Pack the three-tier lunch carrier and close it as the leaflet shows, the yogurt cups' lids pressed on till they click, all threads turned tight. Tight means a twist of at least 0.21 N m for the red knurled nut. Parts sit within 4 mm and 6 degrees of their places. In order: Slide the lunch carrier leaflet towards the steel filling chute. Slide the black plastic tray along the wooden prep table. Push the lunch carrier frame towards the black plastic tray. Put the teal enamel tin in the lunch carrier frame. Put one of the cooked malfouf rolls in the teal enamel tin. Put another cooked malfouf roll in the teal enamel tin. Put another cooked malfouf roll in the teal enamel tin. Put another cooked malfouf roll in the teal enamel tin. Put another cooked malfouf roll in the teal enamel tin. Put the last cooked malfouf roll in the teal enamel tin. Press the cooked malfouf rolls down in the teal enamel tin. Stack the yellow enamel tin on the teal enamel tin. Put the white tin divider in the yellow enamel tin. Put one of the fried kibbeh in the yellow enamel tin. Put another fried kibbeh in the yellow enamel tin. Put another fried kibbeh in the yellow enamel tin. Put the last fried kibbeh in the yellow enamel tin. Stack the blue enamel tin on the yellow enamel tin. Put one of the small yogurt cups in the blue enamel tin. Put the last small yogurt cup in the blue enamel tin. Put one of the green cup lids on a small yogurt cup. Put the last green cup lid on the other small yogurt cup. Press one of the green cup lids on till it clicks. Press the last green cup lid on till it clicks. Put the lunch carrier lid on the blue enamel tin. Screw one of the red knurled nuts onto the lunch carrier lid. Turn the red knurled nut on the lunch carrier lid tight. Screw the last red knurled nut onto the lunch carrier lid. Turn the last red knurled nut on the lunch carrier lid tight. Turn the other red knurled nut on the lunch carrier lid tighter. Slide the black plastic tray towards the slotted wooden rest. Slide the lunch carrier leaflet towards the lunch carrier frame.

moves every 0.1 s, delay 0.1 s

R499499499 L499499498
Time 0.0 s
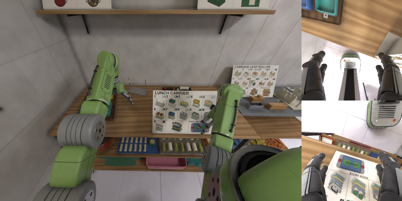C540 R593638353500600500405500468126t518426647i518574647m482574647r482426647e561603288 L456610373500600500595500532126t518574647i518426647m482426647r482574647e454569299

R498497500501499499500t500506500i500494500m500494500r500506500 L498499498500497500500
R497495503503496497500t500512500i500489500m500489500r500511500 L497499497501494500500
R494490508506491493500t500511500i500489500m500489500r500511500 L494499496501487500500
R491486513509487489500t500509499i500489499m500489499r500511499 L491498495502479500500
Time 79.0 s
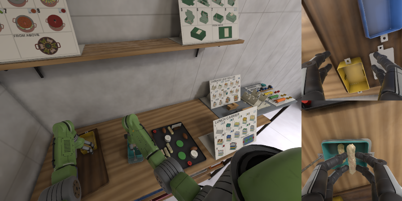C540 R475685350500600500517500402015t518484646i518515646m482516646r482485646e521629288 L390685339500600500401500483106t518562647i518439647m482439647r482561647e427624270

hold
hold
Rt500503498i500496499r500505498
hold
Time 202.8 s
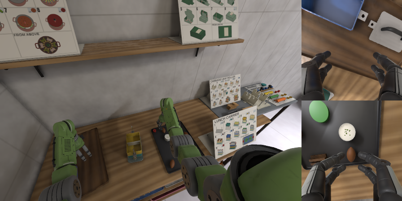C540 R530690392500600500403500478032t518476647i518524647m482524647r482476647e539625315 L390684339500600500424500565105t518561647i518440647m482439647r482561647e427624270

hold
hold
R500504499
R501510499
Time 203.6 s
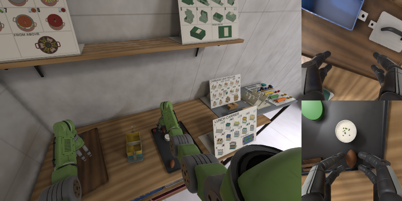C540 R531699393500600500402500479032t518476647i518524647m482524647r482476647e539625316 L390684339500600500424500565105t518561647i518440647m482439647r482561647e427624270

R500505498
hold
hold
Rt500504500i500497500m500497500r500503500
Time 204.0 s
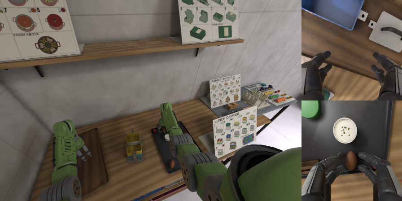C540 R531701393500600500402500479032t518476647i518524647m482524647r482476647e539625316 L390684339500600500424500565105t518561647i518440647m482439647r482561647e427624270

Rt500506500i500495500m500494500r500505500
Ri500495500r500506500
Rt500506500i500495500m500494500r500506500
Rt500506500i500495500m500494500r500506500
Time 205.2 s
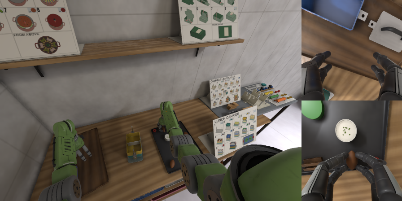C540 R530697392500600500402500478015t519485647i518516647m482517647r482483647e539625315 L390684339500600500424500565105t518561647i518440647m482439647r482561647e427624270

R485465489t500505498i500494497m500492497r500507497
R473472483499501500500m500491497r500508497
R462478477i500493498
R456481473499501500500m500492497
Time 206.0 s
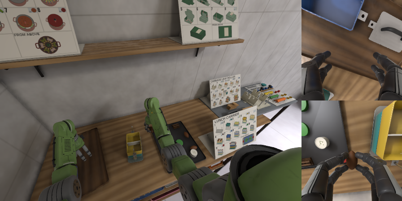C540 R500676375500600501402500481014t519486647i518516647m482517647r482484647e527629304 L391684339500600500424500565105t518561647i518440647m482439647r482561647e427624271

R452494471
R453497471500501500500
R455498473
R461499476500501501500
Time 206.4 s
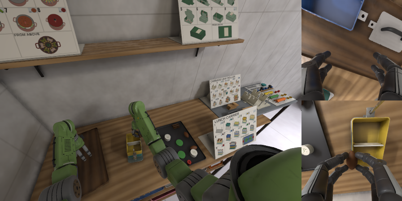C540 R481674364501600501402501482014t519486647i518516647m482517647r482484647e520630300 L391684339500600500424500565105t518561647i518440647m482439647r482561647e427624271

R472499482499501501500
R483499488
R493499494
hold
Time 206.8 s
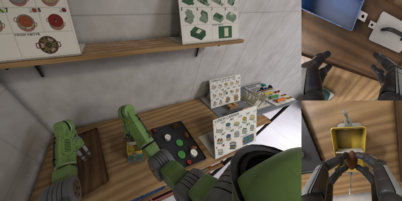C540 R470674358501600500401501483014t519486647i518516647m482517647r482484647e515630297 L391684339500600500424500565105t518561647i518440647m482439647r482561647e427624271

hold
hold
hold
hold
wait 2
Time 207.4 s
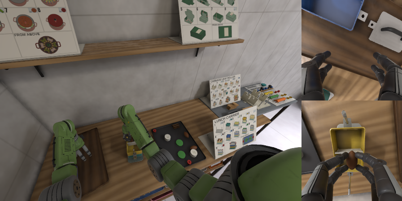C540 R470674358500600500401500483014t519486647i518516647m482517647r482484647e515630297 L391684339500600500424500565105t518561647i518440647m482439647r482561647e427624271

R502499500
R503499500
hold
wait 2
R500500501500500503500
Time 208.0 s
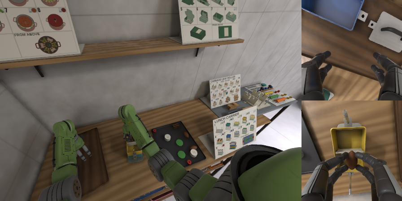C540 R470674358500600500401500483014t519486647i518516647m482517647r482484647e515630297 L391684339500600500424500565105t518561647i518440647m482439647r482561647e427624271

R500502504499500507500
R500504509498499512500
R500506512498498516500
R499508512498499515500
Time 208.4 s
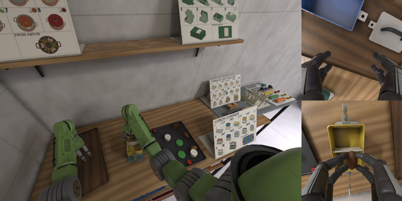C540 R470675360490600498402490482014t519486647i518516647m482517647r482484647e517631298 L391684339500600500424500565105t518561647i518440647m482439647r482561647e427624271

R499511509498499512500
R499517504499500508500
R499521500
R500517499
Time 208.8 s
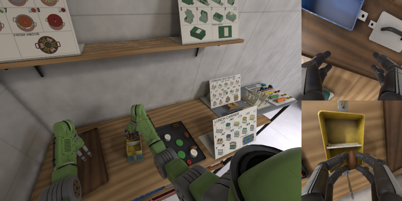C540 R468681364473596495405473482014t519486647i518516647m482517647r482484647e521633300 L390684339500600500424500565105t518561647i518440647m482439647r482561647e427624270

R500511499
hold
R501501499
hold
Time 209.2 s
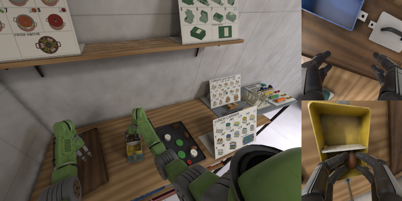C540 R468687364473596495406472482014t519486647i518516647m482517647r482484647e522634299 L391684339500600500424500565105t518561647i518440647m482439647r482561647e427624271

hold
Rt500504498i500495498m500494498r500506498
Rt500501499i500498499m500498499r500502499
Rt500499500i500501500m500501500r500499500
Rt500499500i500501500m500501500r500499500
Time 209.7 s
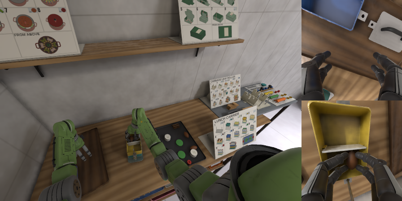C540 R468687364473596496406472482016t519485647i518516647m482518647r482483647e522634299 L391684339500600500424500565105t518561647i518440647m482439647r482561647e427624271

Rt500498500i500502500m500502500r500498500
Rt500498500i500503500m500502500r500498500
Rt500495500i500504500m500504500r500496500
Ri500503500m500503500r500497500
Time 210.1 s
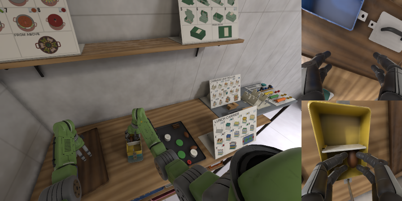C540 R468687364473596496406472482022t519482647i518520647m482520647r482480647e522634299 L391684339500600500424500565105t518561647i518440647m482439647r482561647e427624271

hold
Rm500502500
hold
R501495499m500502500
R501490499
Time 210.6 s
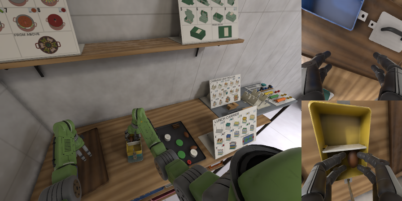C540 R468687364473596496406472482026t519479647i518521647m482521647r482478647e522634299 L391684339500600500424500565105t518561647i518440647m482439647r482561647e427624271

R501484499m500501500
R501479499m500499500
R501481499r500501500
R501488499
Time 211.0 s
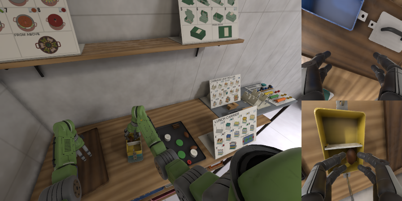C540 R468679364473596496406472482026t519479647i518521647m482522647r482478647e521633300 L391684339500600500424500565105t518561647i518440647m482439647r482561647e427624271

R501494499m500499500
hold
hold
hold
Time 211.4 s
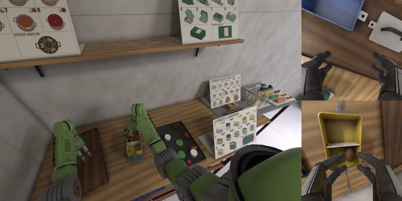C540 R468677364473596496406472482026t519479647i518521647m482521647r482479647e521632300 L391684339500600500424500565105t518561647i518440647m482439647r482561647e427624271

R507499500500499500500t500497500i500503500m500503500r500497500
R516499502501499499500
R529499504501499498500
R541500505501498497500
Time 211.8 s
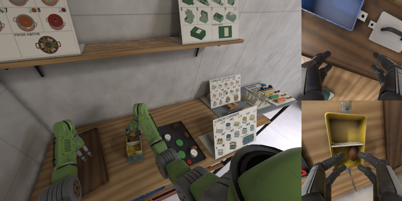C540 R473677365474596496406474481031t519476647i518523647m482523647r482477647e523633300 L391684339500600500424500565105t518561647i518440647m482439647r482561647e427624271

R550499507501498496500
R554499508501498496500
R556500509501498496500
R556501509501498496500
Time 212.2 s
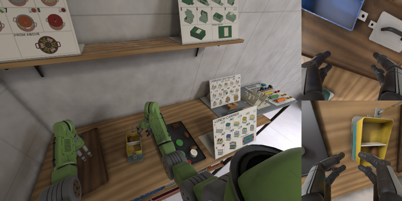C540 R497677369479598497405479477032t519476647i518524647m482524647r482476647e532635299 L390684339500600500424500565105t518561647i518440647m482439647r482561647e427624271

R555501509501498495500
R555503508501498495500
R555505508501498495500
R555507508501498495500
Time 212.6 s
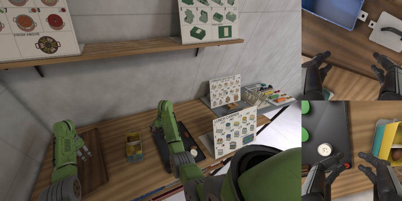C540 R518678372484599498405484474032t519476647i518524647m482524647r482476647e538635299 L390684339500600500424500565105t518561647i518440647m482439647r482561647e427624271

R554508508501498495500
R554509508501498496500
R554510508501498496500
R554511508501498495500
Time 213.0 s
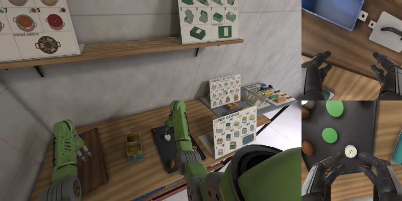C540 R542682376490599499405490471032t519476647i518524647m482524647r482476647e545634300 L390684339500600500424500565105t518561647i518440647m482439647r482561647e427624271

R553510508501498495500
R552510508501498495500
R549510507501498495500
R544508506502498496500
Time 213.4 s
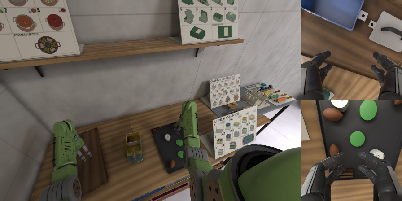C540 R565688380496600499405496468032t519476647i518524647m482524647r482476647e553632304 L390684339500600500424500565105t518561647i518440647m482439647r482561647e427624271

R532505504
R519503502501499498500
R508500501
hold
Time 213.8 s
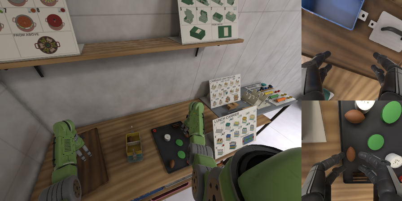C540 R577690382499600500406499466032t519476647i518524647m482524647r482476647e558630306 L390684339500600500424500565105t518561647i518440647m482439647r482561647e426624270

hold
hold
hold
hold
R499499498
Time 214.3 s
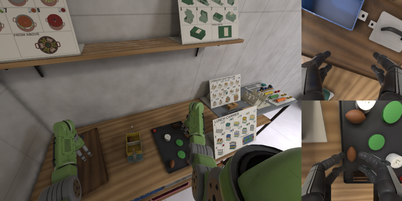C540 R577690382500600500406500466032t519476647i518524647m482524647r482476647e558630306 L390684339500600500424500565105t518561647i518440647m482439647r482561647e427624271

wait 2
R499499499
hold
R500502499
R500507499
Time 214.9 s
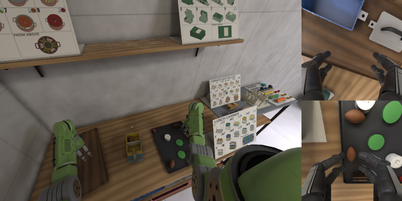C540 R577690382500600500406500466032t519476647i518524647m482524647r482476647e558631306 L390684339500600500424500565105t518561647i518440647m482439647r482561647e427624271

R500514498
R500521499
R501522499
R500516499
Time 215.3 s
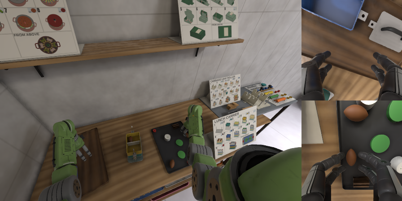C540 R577698382500600500406499466032t519476647i518524647m482524647r482476647e558631307 L390684339500600500424500565105t518561647i518440647m482439647r482561647e427624271

R499508498
R500502498
hold
hold
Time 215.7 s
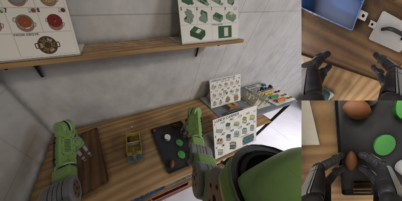C540 R577701381500600500406500466032t519476647i518524647m482524647r482476647e558632306 L390684339500600500424500565105t518561647i518440647m482439647r482561647e426624270

hold
Rt500505500i500495500m500495500r500506500
hold
Rt500505500i500495500m500495500r500506500
Rt500505500i500495500m500495500r500506500
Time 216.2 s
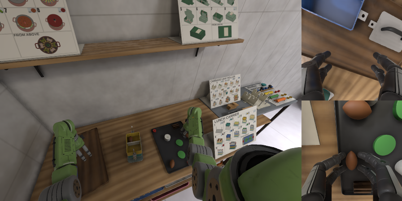C540 R577701381500600500406500466026t519479647i518521647m482521647r482480647e558632306 L390684339500600500424500565105t518561647i518440647m482439647r482561647e426624271

Rt500505500i500495500m500495500r500506500
Rt500505500i500495500m500499500r500501499
Rt500506500i500495500
Rt500503499i500496499m500494498r500507498
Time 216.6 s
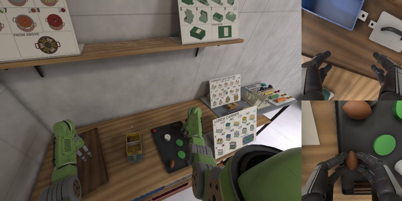C540 R577701382500600500406500466016t519484647i518517647m482519647r482483648e558632306 L390684339500600500424500565105t518561647i518440647m482439647r482561647e427624271

Rt500504498i500494497m500491497r500510497
Rt500503498r500509498
R499496499m500493498r500507498
R499489499i500495498
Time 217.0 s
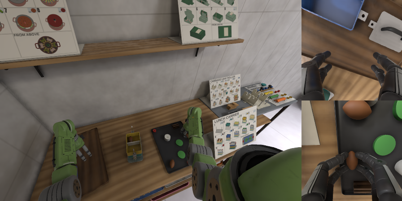C540 R577701382500600500406500466015t519485647i518516647m482518647r482484647e558632306 L390684339500600500424500565105t518561647i518440647m482439647r482561647e426624271

R499478499
R498467498
R490464496500501499500
R477471493i500494498m500492497r500508497
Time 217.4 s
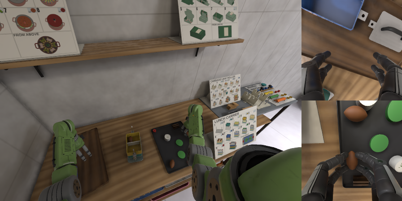C540 R577693381500600501406500466015t519485647i518516646m482518647r482484647e558631306 L390684339500600500424500565105t518561647i518440647m482439647r482561647e426624270

R463479491499502500500t500504498
R452485489i500493498m500491497r500509497
R447487487499502500500
R446488486499503501500
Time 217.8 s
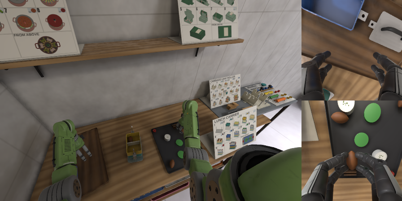C540 R562683378501600501405501468014t519485646i518516646m482518647r482484647e551633302 L390684339500600500424500565105t518561647i518440647m482439647r482561647e426624271

R446488486500503501500
R446489486500503500500
R446489486499503500500
R446490487499502501500
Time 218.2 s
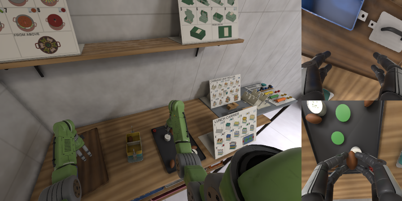C540 R536678373501600501404501473014t519485646i518515646m482518647r482484647e541634297 L390684339500600500424500565105t518561647i518440647m482439647r482561647e427624271

R446492487499502501500
R446494486500503501500
R446495486500503501500
R447497486500502501500
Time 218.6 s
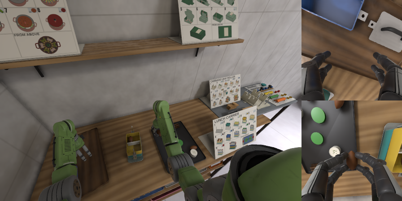C540 R516675368501600500403501477014t519485646i518515646m482518647r482484647e534634296 L390684339500600500424500565105t518561647i518440647m482439647r482561647e427624271

R447498487500502501500
R446499486500502501500
R449499487500502501500
R453499488500503501500
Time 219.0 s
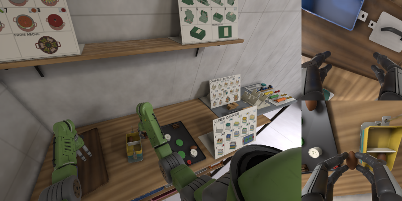C540 R492674363501600500402501480014t519485646i518515646m482518647r482484647e525633296 L391684339500600500424500565105t518561647i518440647m482439647r482561647e427624271

R462499490
R475499493
R487499495
hold
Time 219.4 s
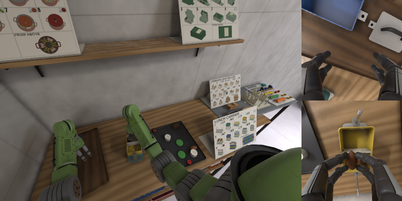C540 R475674359501600500402501483014t519485646i518515646m482518647r482484647e517632297 L391684339500600500424500565105t518561647i518440647m482439647r482561647e427624271

hold
R502499500500501500500
hold
R501499499
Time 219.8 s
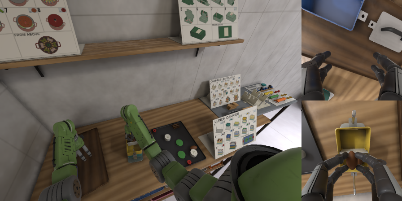C540 R473674359500600500401500483014t519485646i518515646m482518647r482484647e516631297 L391684339500600500424500565105t518561647i518440647m482439647r482561647e427624271

hold
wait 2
R502499499
R503499499
hold
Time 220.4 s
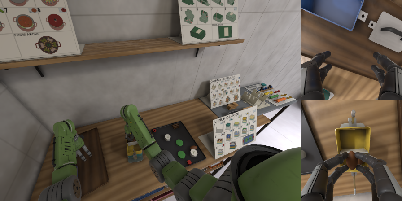C540 R474674359500600500401500483014t519485646i518515646m482518647r482484647e516631297 L391684339500600500424500565105t518561647i518440647m482439647r482561647e427624271

hold
hold
R501501502500500497500
R501503506501500493500
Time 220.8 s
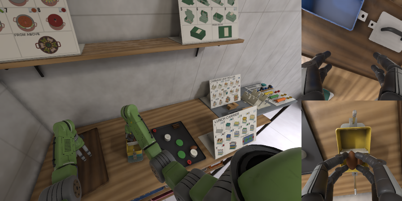C540 R474674359501600500401501483014t519485646i518515646m482518647r482484647e517631297 L391684339500600500424500565105t518561647i518440647m482439647r482561647e427624271

R499505510502501489500
R499507513503501486500
R500512510503501488500
R502517506503501493500
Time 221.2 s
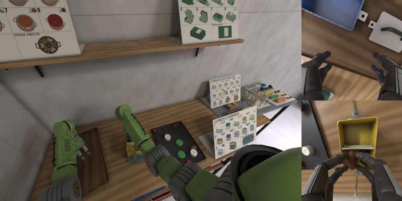C540 R474678364518598502403518485014t519485646i518515646m482518647r482484647e511627301 L391684339500600500424500565105t518561647i518440647m482439647r482561647e427624271

R502516501
R503512499
R502505499
R502501499500500500500
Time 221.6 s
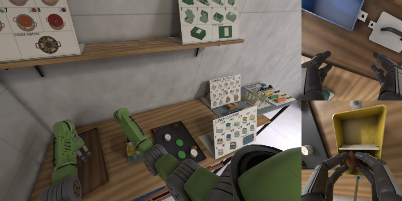C540 R475684365522597504404523486014t519485646i518515646m482518647r482484647e509627301 L391684339500600500424500565105t518561647i518440647m482439647r482561647e427624270

hold
hold
Ri500495498m500494498r500506498
Rt500501500i500498500m500498500r500502500
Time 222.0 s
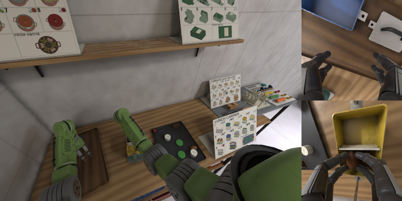C540 R475684365522597504404523486014t519485646i518515646m482518647r482484647e509626301 L391684339500600500424500565105t518561647i518440647m482439647r482561647e427624271

Rt500499500i500501500m500501500r500499500
Rt500498500i500501500m500501500r500499500
Rt500498500i500502500m500502500r500498500
Rt500497500i500503500m500502500r500498500
Rt500495500i500505500m500504500r500495500
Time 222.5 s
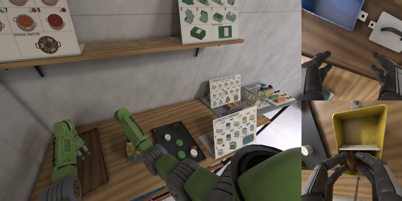C540 R475684365522597504404523486018t519483647i518517647m482519647r482482647e509627301 L391684339500600500424500565105t518561647i518440647m482439647r482561647e427624271

Rm500502500
Rr500497499
hold
hold
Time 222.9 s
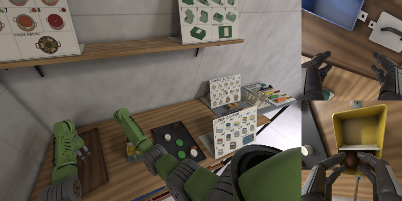C540 R475684365522597504404523486027t519479647i518521647m482522647r482479647e509627301 L391684339500600500424500565105t518561647i518440647m482439647r482561647e427624271

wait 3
R501498499
R501493499
R501486499
R502475499
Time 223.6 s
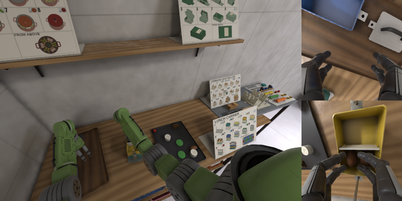C540 R475683365522597504404523486027t519478647i518522647m482522647r482478646e509626301 L391684339500600500424500565105t518561647i518440647m482439647r482561647e427624271

R502467499
R505470497
R509477494500501501500
R519487487500503502500
